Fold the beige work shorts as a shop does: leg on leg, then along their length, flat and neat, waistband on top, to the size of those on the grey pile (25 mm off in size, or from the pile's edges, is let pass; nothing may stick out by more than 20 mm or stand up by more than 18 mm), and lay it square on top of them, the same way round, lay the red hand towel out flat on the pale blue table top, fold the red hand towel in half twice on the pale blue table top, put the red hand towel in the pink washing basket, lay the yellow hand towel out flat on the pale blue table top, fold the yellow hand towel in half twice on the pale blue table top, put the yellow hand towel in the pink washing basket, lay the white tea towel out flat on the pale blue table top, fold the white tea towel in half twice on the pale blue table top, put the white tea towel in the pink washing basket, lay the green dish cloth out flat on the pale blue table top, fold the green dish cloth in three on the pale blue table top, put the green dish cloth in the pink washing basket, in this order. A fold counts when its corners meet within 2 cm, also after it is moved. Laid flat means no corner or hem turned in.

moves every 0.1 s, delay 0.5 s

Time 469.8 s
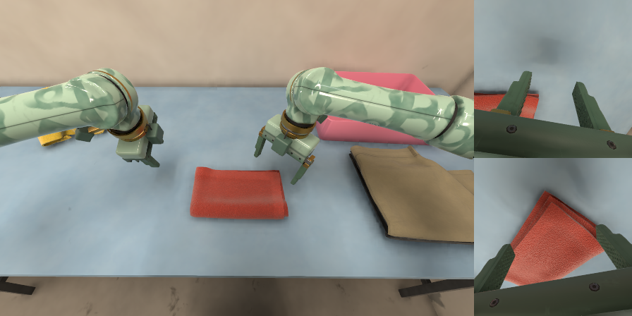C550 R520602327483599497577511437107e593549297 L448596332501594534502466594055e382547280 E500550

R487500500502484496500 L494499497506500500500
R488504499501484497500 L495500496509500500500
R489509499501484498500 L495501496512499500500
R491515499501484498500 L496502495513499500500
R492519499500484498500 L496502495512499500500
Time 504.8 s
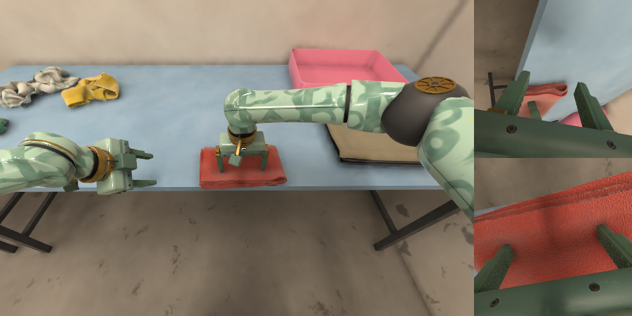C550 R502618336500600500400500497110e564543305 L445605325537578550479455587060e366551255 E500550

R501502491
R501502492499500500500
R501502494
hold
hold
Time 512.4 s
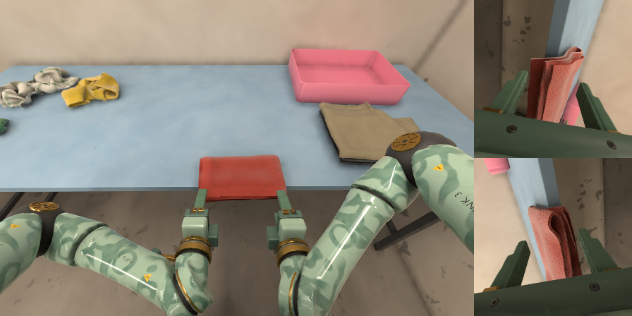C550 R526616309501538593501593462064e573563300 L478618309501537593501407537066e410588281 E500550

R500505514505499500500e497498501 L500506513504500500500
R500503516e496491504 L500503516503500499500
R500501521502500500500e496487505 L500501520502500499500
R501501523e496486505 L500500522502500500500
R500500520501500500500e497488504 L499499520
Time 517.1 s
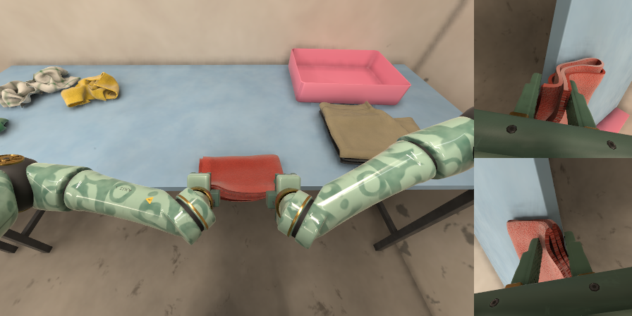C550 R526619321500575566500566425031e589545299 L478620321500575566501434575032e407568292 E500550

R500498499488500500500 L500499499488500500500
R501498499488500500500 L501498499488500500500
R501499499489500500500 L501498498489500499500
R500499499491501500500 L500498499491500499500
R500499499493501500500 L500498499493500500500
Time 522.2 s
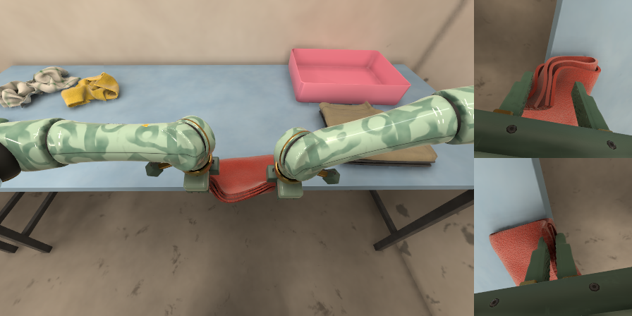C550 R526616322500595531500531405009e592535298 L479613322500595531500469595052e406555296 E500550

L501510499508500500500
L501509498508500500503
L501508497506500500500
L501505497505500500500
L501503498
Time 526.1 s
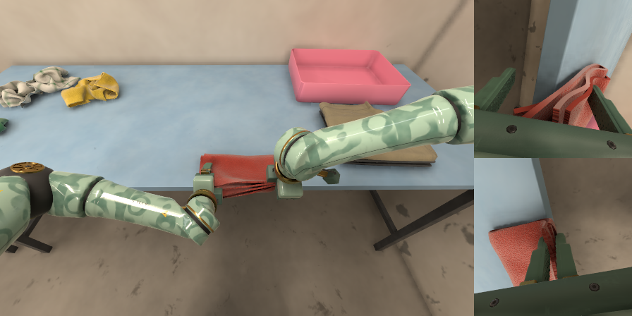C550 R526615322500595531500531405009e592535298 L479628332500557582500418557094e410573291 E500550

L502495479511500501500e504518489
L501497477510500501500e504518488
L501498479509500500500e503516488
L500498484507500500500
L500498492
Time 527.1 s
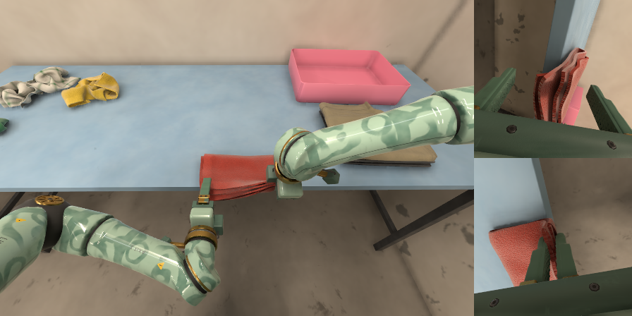C550 R526616322500595531500531405009e592535298 L480622316500531595500405531094e412587282 E500550

hold
L501499495500500500495
L502499491500500500481
L502497488
L503495489501500500487
L503491493500500500500
L503486498498501500487
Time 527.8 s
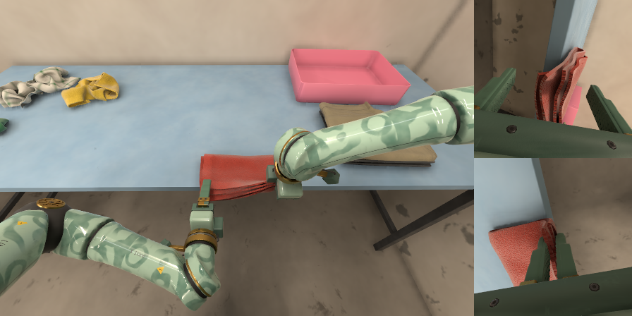C550 R526616322500595531500531405009e592535298 L480622315500531595500405531089e412588282 E500550

L503484500
L502485502498500500497
L501491507497499500500e500494507
L500497513
L500501517498500500500
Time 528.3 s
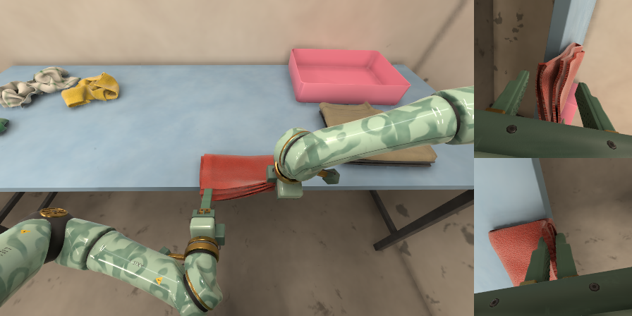C550 R526616322500595531500531405009e592535298 L482619311500532595500405532050e412591279 E500550

L500503517498500499500
L500505512
L499507507
L500504503
L500501501
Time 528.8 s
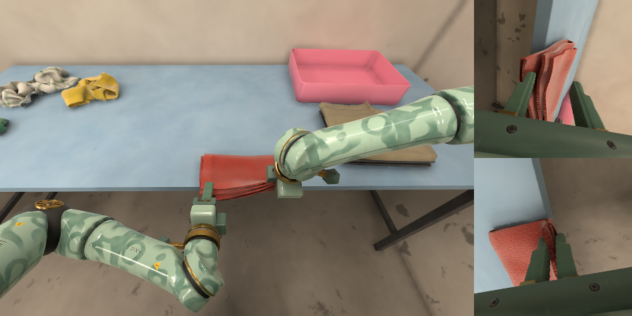C550 R526616322500595531500531405009e592535298 L482614315500536593501407536046e412588282 E500550

hold
hold
hold
L500502500501500500504
L499504500502500501506
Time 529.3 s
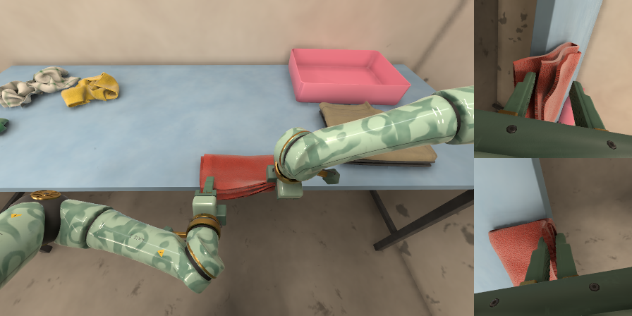C550 R526616322500595531500531405009e592535298 L482617320500537593500407537046e412584285 E500550

L499503501
L500501502501500500500
L500500504501500500500
L500499505
L500498504
L500498502499500500497
L500497500
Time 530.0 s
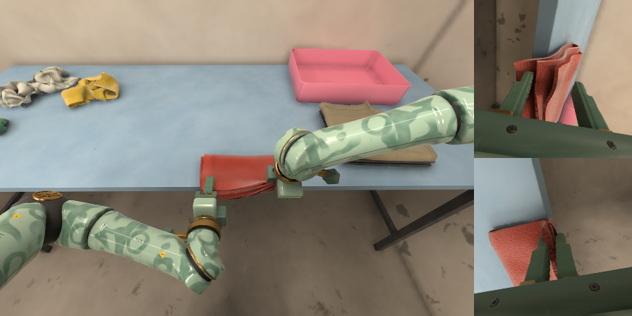C550 R526616322500595531500531405009e592535298 L482618320500535594501406535052e412584285 E500550

L500495499499500500500
L500495500498500500500e499495503
L500495501498500500495
L500496502497500500500
L500497502496500500500
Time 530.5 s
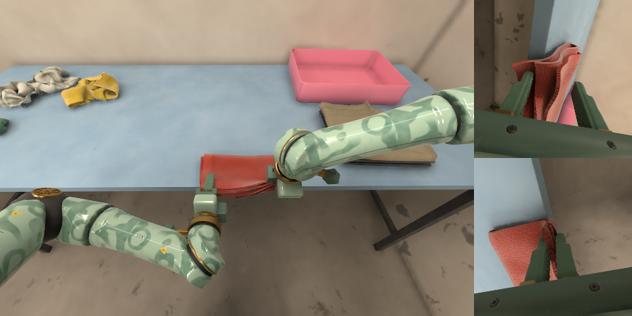C550 R526616322500595531500531405009e592535298 L482617322500535594501406535049e412583285 E500550

hold
L500499500499500500500
hold
hold
hold
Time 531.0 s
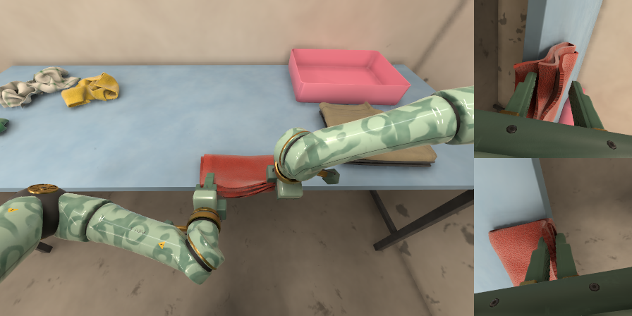C550 R526616322500595531500531405009e592535298 L482616323500539592501408539044e412582287 E500550

L500499498502500500500
L500498497504500499503
L501498496505500499500
L500498496505500500500
L500498496505500500500
L500497496505500500500
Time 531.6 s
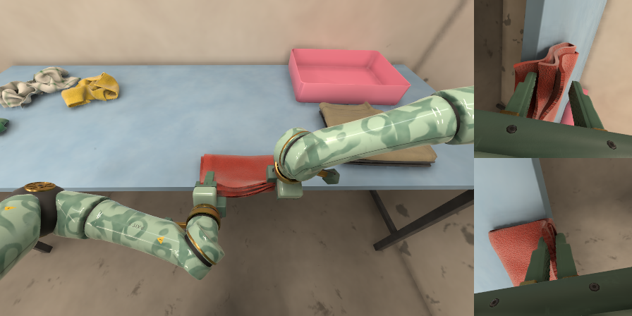C550 R526616322500595531500531405009e592535298 L482615323500541591501409541044e412581287 E500550

L501498496505500500500
L500498496505500500504
L500498496505500500500
L500498495505500500500
L500498495505500500500
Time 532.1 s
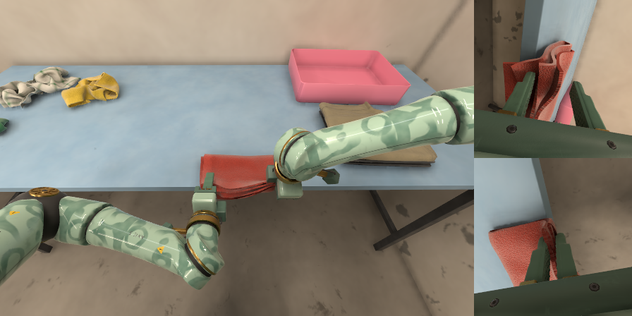C550 R526616322500595531500531405009e592535298 L482614321501532595500405532047e412584285 E500550

L500498496504500500500
L500499498503500500500
hold
hold
hold
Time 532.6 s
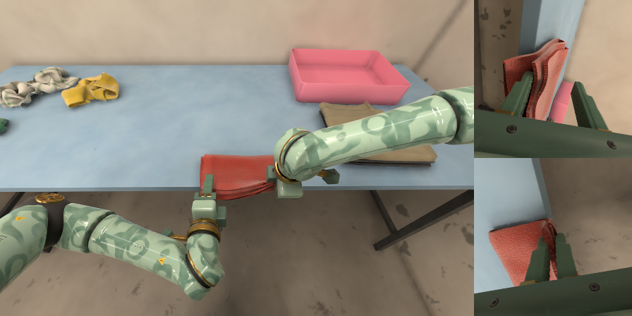C550 R526616322500595531500531405009e592535298 L482613319500524597500403524051e413587283 E500550

hold
L500499502
L500499505501500500497
L500499506502500501500e503495506
L500499506
L500499507501500500500
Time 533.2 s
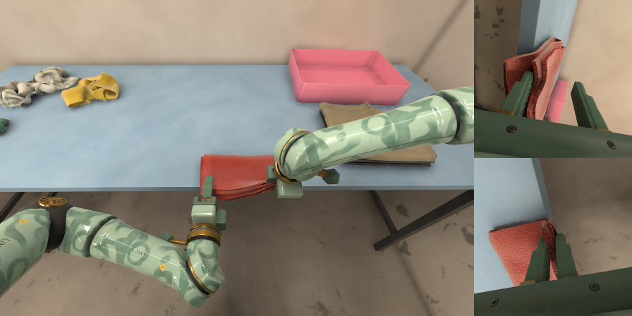C550 R526616322500595531500531405009e592535298 L482613318500521598500402521051e413587283 E500550

L500499506
L500500506499500500500
L500500506497500500496
L500499506497500500500
L500498506497500500500
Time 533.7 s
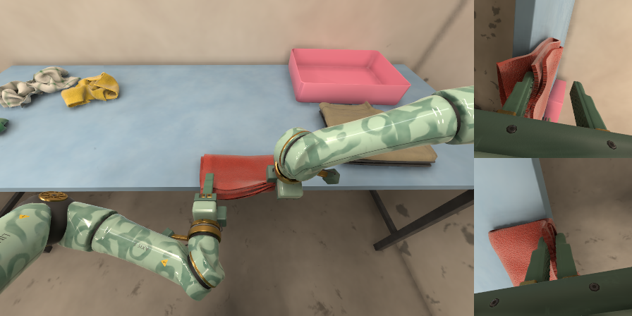C550 R526616322500595531500531405009e592535298 L482613321500519598500402519048e414585284 E500550

L500498506497500500500
L500499505
L500499503499500500500
L500499501499500500497
hold
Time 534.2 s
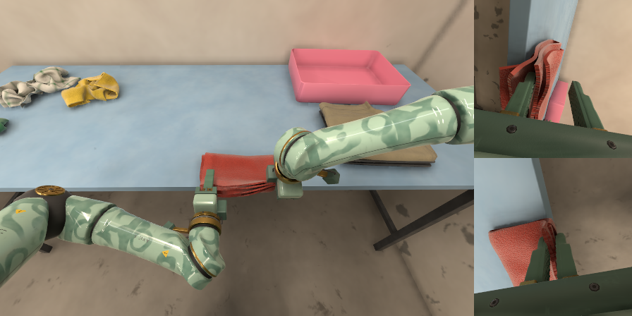C550 R526616322500595531500531405009e592535298 L482612325500522597500403522044e413582287 E500550

L500500500
hold
hold
hold
L500502499499500500492
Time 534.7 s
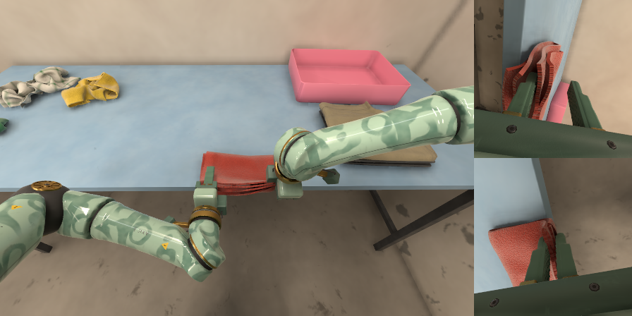C550 R526616322500595531500531405009e592535298 L482612326500525597500403525041e413581287 E500550

L499504499497500500483
L499505500496499500500
L500504500496499500490
L500504499495500500500
L500504498493500499493e499494503
L500505499492500499500e499494504
L500504499493500500500
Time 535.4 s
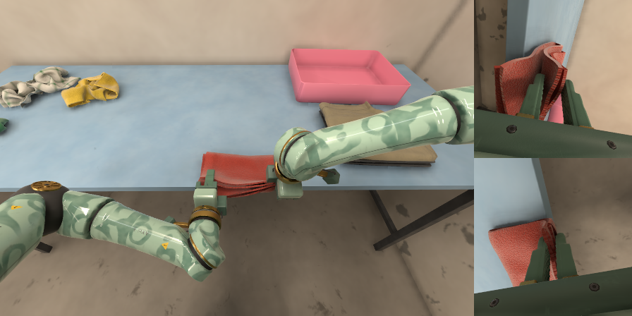C550 R526616322500595531500531405009e592535298 L482613326500527596500404527024e413581287 E500550

hold
L500500499498500500500
hold
hold
hold
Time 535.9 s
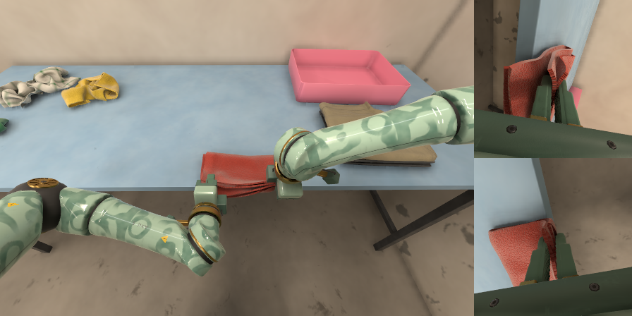C550 R526616322500595531500531405009e592535298 L482616326500538592500408538007e412579288 E500550

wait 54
L500497500501500500500
L500495500503500500500
L500493499504500500500
L500492497505500500500
L501493496505500500500
L501497495504500501500
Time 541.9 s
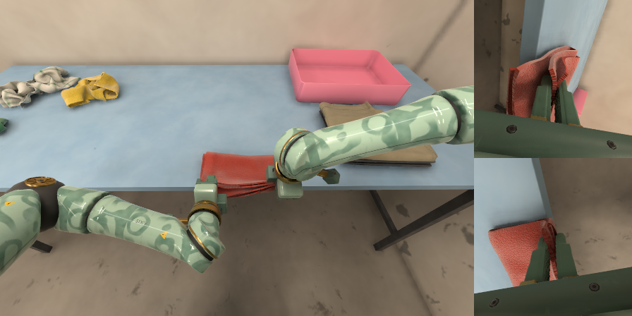C550 R526616322500595531500531405009e592535298 L482616326500541591500409541007e412579288 E500550

L501499495503501501500
L501499493503501500500
L500499491503500500500
L501499490503500500500
L501499492
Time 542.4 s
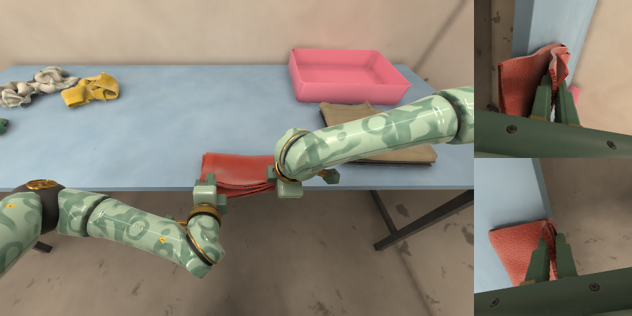C550 R526616322500595531500531405009e592535298 L482613325500533594500406533007e413581287 E500550

L501499493502500500500
hold
hold
hold
L500504499496500500500e500497502
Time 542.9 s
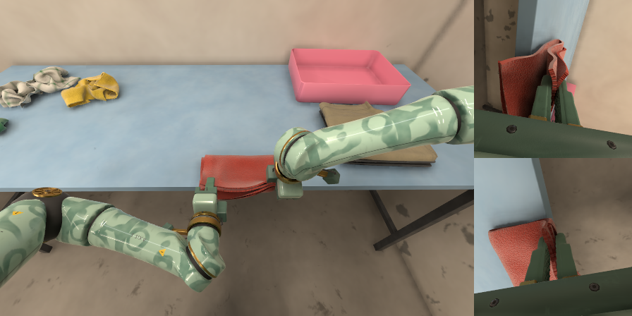C550 R526616322500595531500531405009e592535298 L483613321501529596500404529007e413584285 E500550

L500509498492500500500e500496503
L500510498491500500500
L500509499491500500500
L500506499
L500502499498500500500
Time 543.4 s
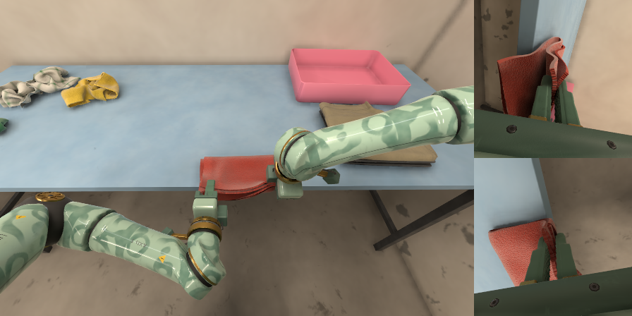C550 R526616322500595531500531405009e592535298 L483613319500528596500404528007e413585284 E500550

hold
hold
hold
hold
L502499499
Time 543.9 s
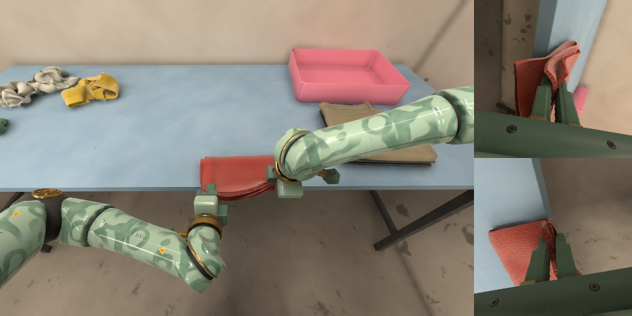C550 R526616322500595531500531405009e592535298 L483617319500540592500408540007e413584285 E500550

L504499498501500500500
L505499497502500500500
L505498496502500500500
hold
hold
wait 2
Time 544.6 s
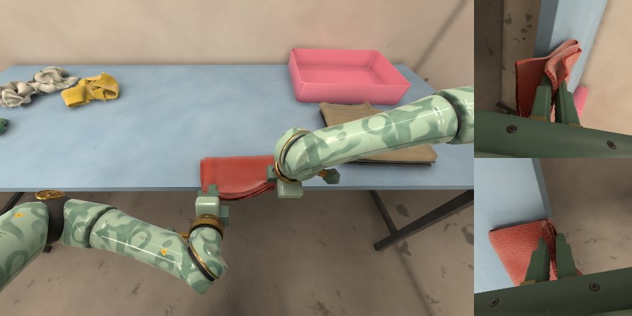C550 R526616322500595531500531405009e592535298 L484617318500539592500408539007e414585285 E500550

hold
L501499500501500500500
L501498501501500500513
L500496501
L500494501500500499527
L500494502
L500494502501500500506
L500495502
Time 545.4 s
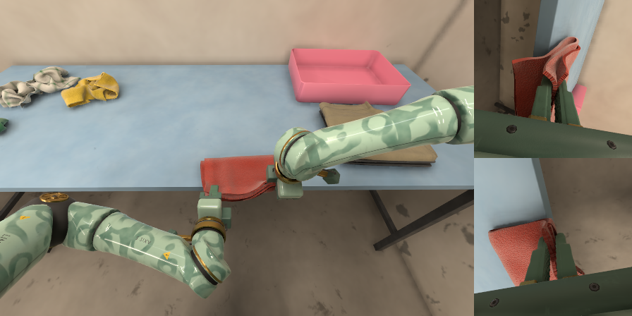C550 R526616322500595531500531405009e592535298 L485616318500538593500407538007e415586284 E500550

L501496501
hold
hold
hold
hold
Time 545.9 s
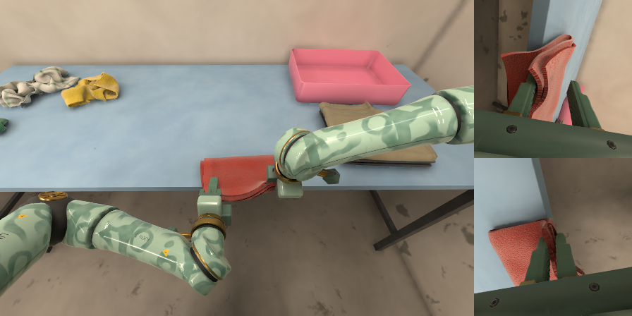C550 R526616322500595531500531405009e592535298 L485614319501537593500407537040e415585285 E500550

R500500501 B498500500
R500500504 B496500500
R500499507 B493500500
R500499510 B490500500
R500500512 B487500500
R500500512 B486500500
R500500513 B486500500
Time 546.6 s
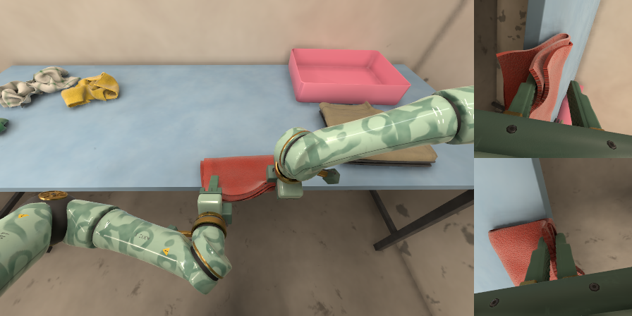C550 R526616322500595531500531405009e592535297 L485613319500537593500407537040e415585284 E500550

R500500513 B486500500
R500500512 B487500500
R500499510 B489500500
R500499508 B492500500
R500500505 B495500500
